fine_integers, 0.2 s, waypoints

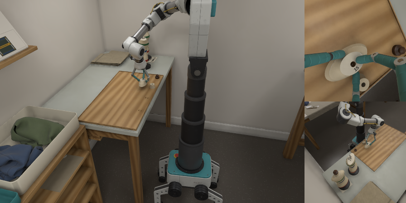R 368 -317 864, 0 -42 -91, -91 -37 17, 31, tips 0 -29 198, 7 4 193, -24 16 198. Base. Camera 44 1159 1652, 15 -83 -55, -99 -16 -3
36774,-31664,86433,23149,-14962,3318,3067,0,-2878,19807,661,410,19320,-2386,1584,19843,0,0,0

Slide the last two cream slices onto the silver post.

36975,-34715,91805,23587,-14368,3446,1583,0,-1252,19371,550,326,19309,-876,-663,19140,20,12,1
